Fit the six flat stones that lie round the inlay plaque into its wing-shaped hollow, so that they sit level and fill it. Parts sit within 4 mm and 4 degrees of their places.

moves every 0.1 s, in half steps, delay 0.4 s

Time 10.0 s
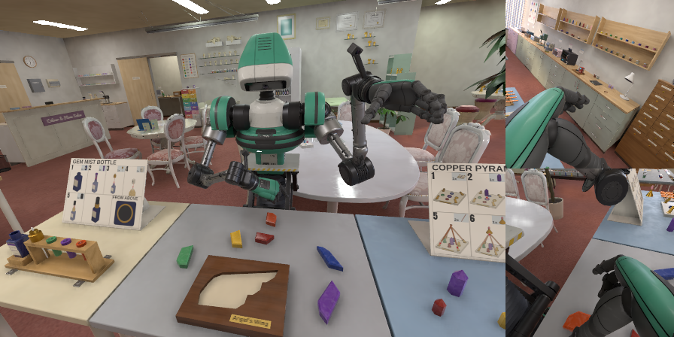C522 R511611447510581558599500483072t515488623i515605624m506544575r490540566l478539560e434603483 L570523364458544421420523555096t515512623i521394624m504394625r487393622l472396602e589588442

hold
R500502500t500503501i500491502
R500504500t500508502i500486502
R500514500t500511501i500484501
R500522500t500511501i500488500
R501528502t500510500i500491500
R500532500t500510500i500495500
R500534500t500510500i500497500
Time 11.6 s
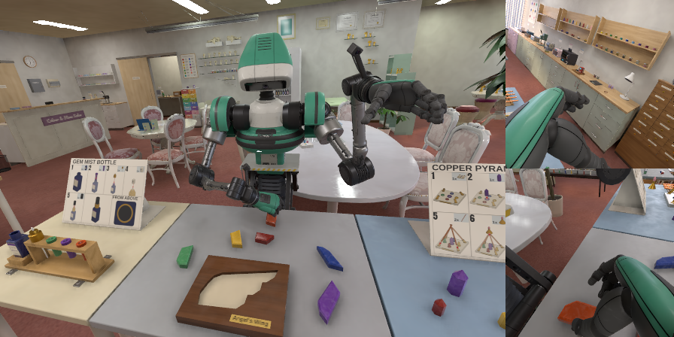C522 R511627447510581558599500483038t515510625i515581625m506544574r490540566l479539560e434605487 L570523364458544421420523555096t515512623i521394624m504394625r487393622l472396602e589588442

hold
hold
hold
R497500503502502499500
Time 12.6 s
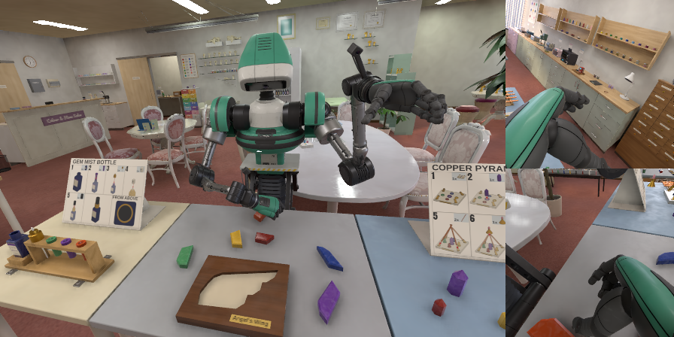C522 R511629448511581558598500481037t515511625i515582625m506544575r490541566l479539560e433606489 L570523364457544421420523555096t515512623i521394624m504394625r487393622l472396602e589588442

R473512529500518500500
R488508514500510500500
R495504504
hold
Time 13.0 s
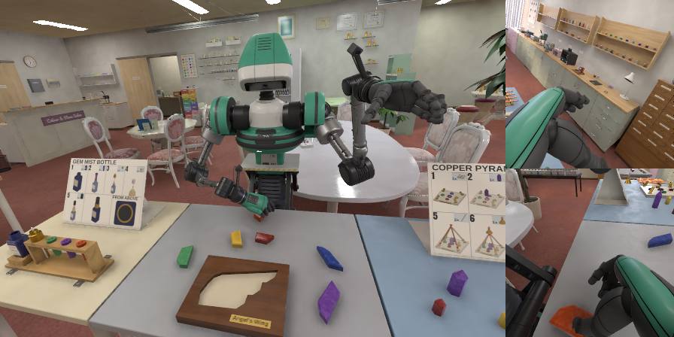C522 R502632456523581554592499461037t515511625i515582625m506544575r490541566l479539560e422607506 L570523364457544421420523556096t515512623i521394624m504394625r487393622l472396602e589588442

hold
hold
R501506502
R501514502t500502500i500498500
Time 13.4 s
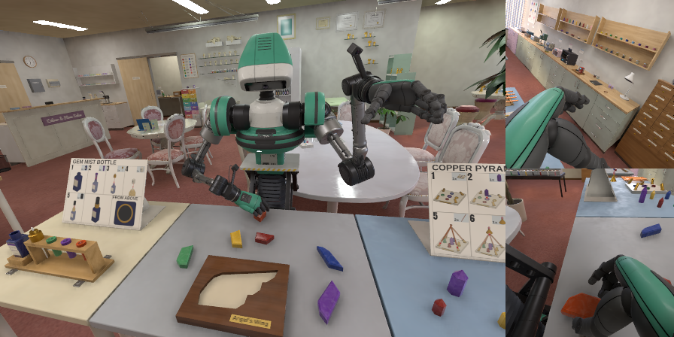C522 R499634460528581551588499453037t515511625i515582625m506544575r490541566l479539560e418606514 L570523364457544421420523556096t515512623i521394624m504394625r487393622l472396602e589588442

R501518502502500501500i500496500m500500499
R500518500t500507499i500492499m500500497r500500497l500500498
R500516500500500500500t500503500i500497500m500500499r500499500l499500500
R500516500t500505500i500497500m500500501
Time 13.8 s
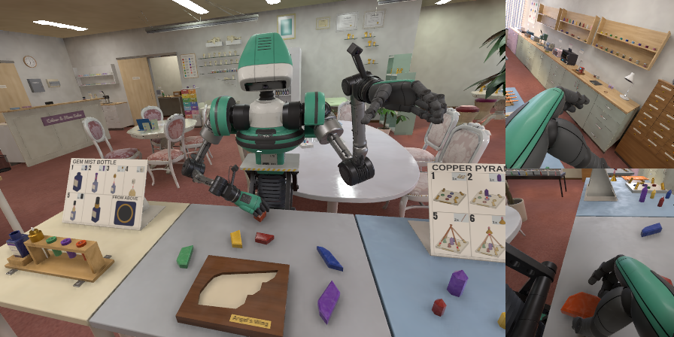C522 R499634460528581551588500453037t515511625i515582625m506544575r490541566l479539560e418606514 L570523364458544421420523555096t515512623i521394624m504394625r487393622l472396602e589588442

R500514500t500509500i500496500r500500501l500500501
R500510500t500510500
Rt500504500i500496500
Ri500498500
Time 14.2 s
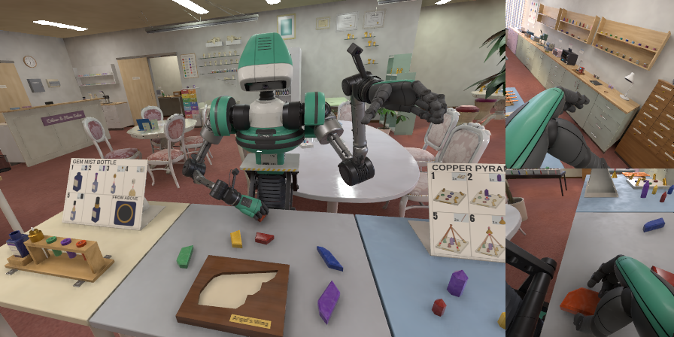C522 R499638460528581552588500453029t515516624i515576625m506544573r490540565l478539559e419606515 L570523364458544421420523555096t515512623i521394624m504394625r487393622l472396602e589588442

Rt500506498i501493499m500500498r500500499l500500499
Rt500512497i501488498m500500497r500500497l501500497
Rt500513497i501487498m500500497
Rt500513498m500500497r500500497l501501497
Rm500500497r500500497l501501497
R500496500m500500497
R500490500m500500497r500500497l500500498
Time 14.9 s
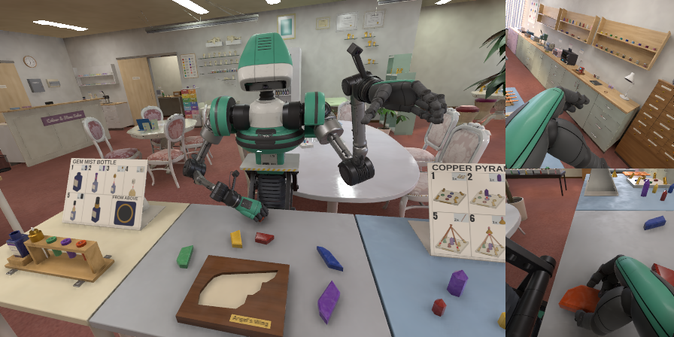C522 R499640460528581552588500453022t516521624i515573625m506544573r490540565l479539558e419607515 L570523364458544421420523555096t515512623i521394624m504394625r487393622l472396602e589588442

R499478498
R498466494500502500500i502487497m500500497r500501497l500500498
R496462478500508500500
R491464457500514500500t502513497m500500497l500501498
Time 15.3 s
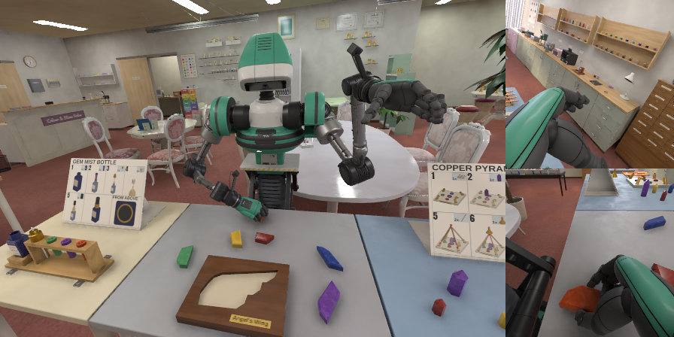C522 R499640460528581552588500453022t515521624i515572625m506544569r490540561l479540555e419607515 L570523364458544421420523555096t515512623i521394624m504394625r487393622l472396602e589588442

R483474430500524500500m500501498r499501498
R476486407500532500500
R475494395500536500500
R474494391500538500500m500501499r500502499l500501499
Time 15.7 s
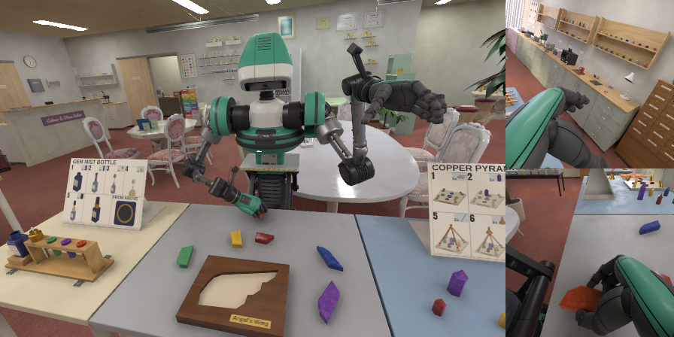C522 R498634458529581551587500451022t515521625i515572625m506544566r490541558l479540553e418606514 L570523364458544421420523555096t515512623i521394624m504394625r487393622l472396602e589588442

R474496391500538500500
R474496391498538501500
R474496391498538501500
R474496391498538501500
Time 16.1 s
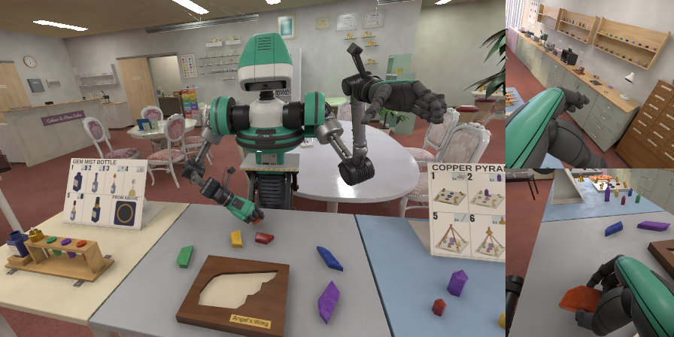C522 R494631440539581545575501434022t515521624i516572625m506545564r490541556l478541551e420606507 L570523364458544421420523555096t515512623i521394624m504394625r487393622l472396602e589588442

R474496391498538501500
R474496393498540501500
R474494393498540501500
R476494392499538502500
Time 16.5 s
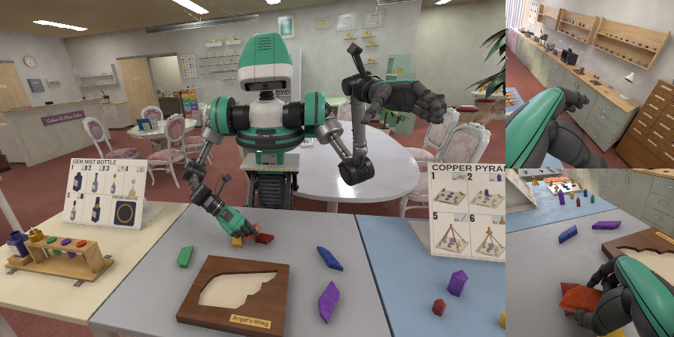C522 R489630416550580533554501416023t515521624i516572625m506545563r490543556l478542551e423605498 L570523364458544421420523555096t515512623i521394624m504394625r487393622l472396602e589588442

R476496390499538502500
R476498392499540502500
R477500396498538501500
R479502402496536501500e526464446
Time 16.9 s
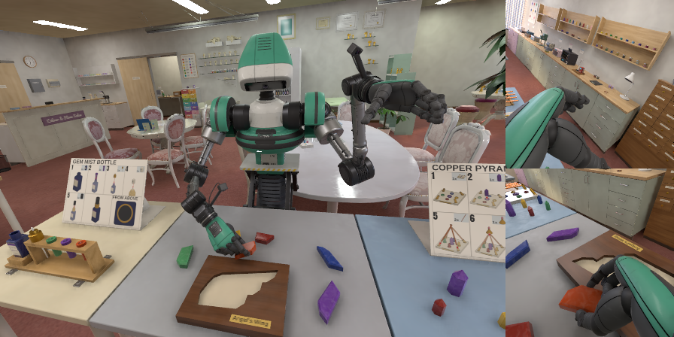C522 R484629393557580518529501404023t515521624i516572625m506545563r490543556l478542551e428603488 L570523364458544421420523555096t515512623i521394624m504394625r487393622l472396602e589588442

R483504422497530503500e518464455
R486504446499522502500
R491504471
R497502489
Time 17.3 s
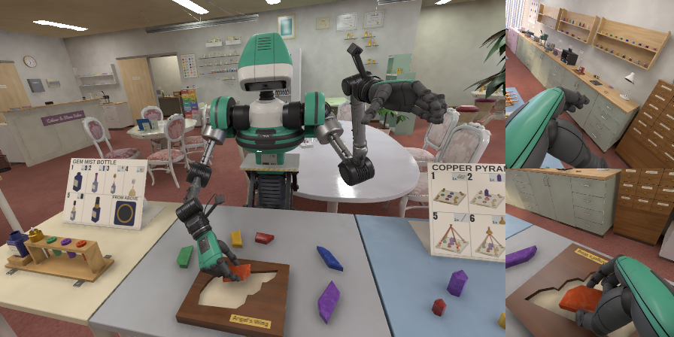C522 R479629369560580503503501400023t515521624i516572625m506545563r490543556l478542551e435598476 L570523364458544421420523555096t515512623i521394624m504394625r487393622l472396602e589588442

hold
R500498500498502501500
hold
hold
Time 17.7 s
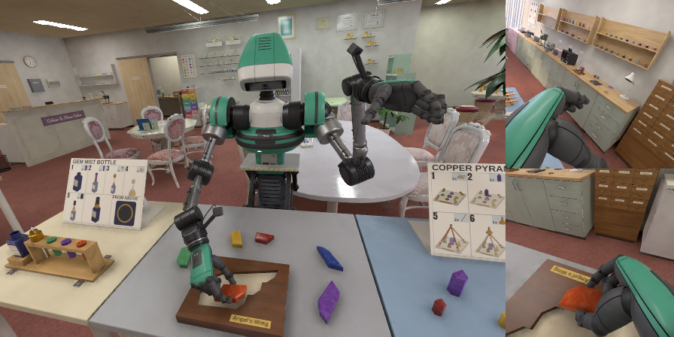C522 R477630356559581493487501401023t515521624i516572625m506545563r490543556l478542551e439592468 L570524363458544421420523555096t515512623i521394624m504394625r487393622l472396602e589588442

R499504502501502502500
R497508505501504502500
R497510505
R499510502t503513497i501488497
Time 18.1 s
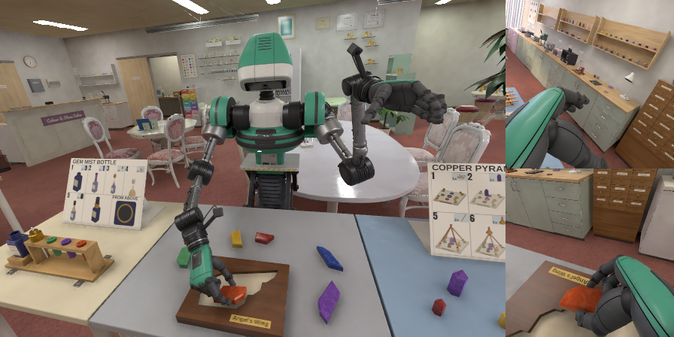C522 R477630356559581492486500401023t515521624i516572625m506545563r490543556l478542551e439592468 L570523364458544421420523555096t515512623i521394624m504394625r487393622l472396602e589588442

R500510500
R500510500
R502508499
R501504498
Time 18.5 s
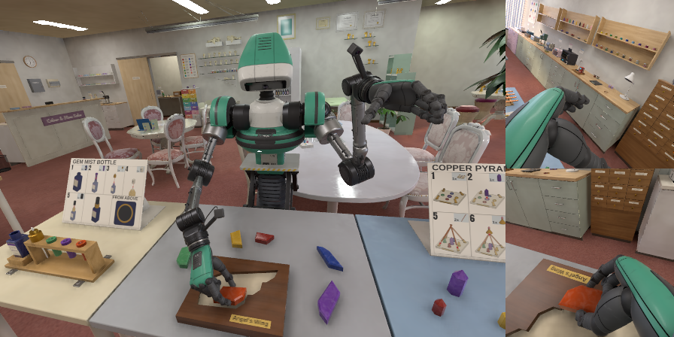C522 R476631357558581491485500401023t515521624i516572625m506545563r490543556l478542551e439593469 L570523364457544421420523555096t515512623i521394624m504394625r487393622l472396602e589588442

R501502498
R501500498t500509498i501490498
R501500498t500503500i500497500
Rt500499500i500501500
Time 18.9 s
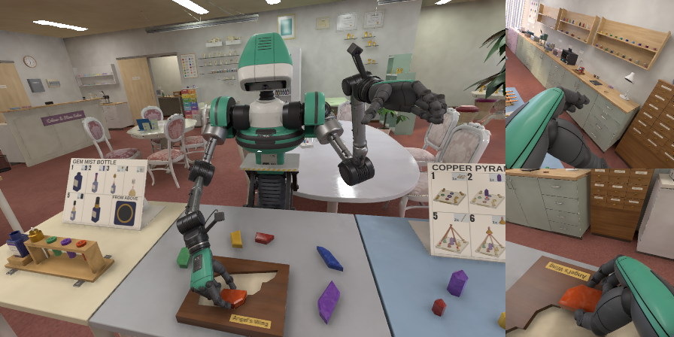C522 R476634357558581491484500401023t517522624i515573625m506545563r490543556l478542551e440593469 L570523364458544421420523555096t515512623i521394624m504394625r487393622l472396602e589588442

R500502500i500502500
Rt501499500i500502500
Rt501498500i500503500
hold
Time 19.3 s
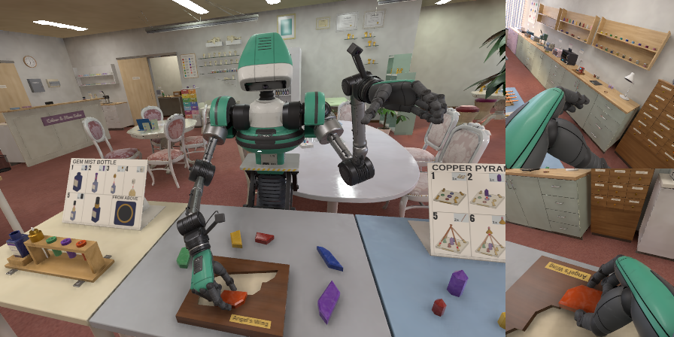C522 R477634356558581491485500401023t516521624i515573625m506545563r490543556l478542551e441592468 L570523364458544421420523555096t515512623i521394624m504394625r487393622l472396602e589588442

Ri500503500
Ri500503500 Li499500500m500507500r500502500
R500500500i500503500 Li497500500m500533494r500520501l501508504
Li495500500m501555473r501552487l503537506
Li495500500m502551457r502562458l507561486
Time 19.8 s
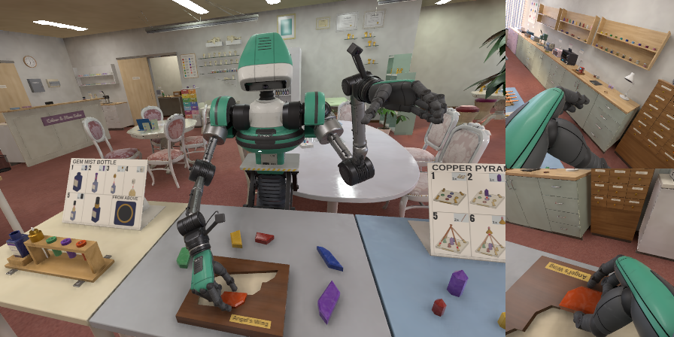C522 R477634356558581491485500401027t517518624i515575625m506545563r490543556l478542551e441592468 L570523364458544421420523555096t515512623i521394624m504394625r487393622l472396602e589588442

Lm502528460r502542447l506554460
Lr502515460l505527455
Lm500502492r501502486l501504473
Ri499501501 Lm500501495r500500498l500500491
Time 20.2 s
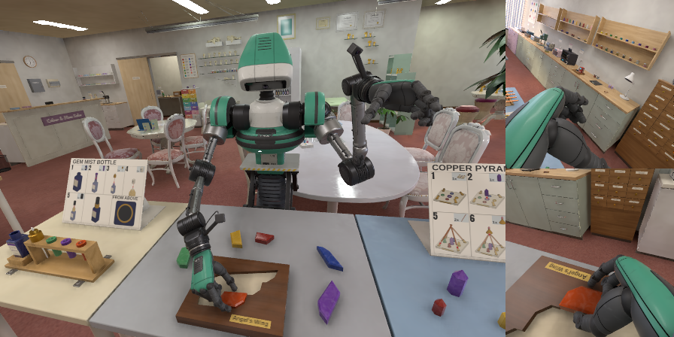C522 R477635356558581491485500401029t517518624i515577625m506545563r490543556l478542551e441592468 L570523364458544421420523555079t515512623i517395624m505440610r488432617l473420609e589588442

Lr500500498
Lr500500498l500500498
Lt500498501i500506502r500500497l500499497
R500498500 L498504501500502500500t500493502i500513502
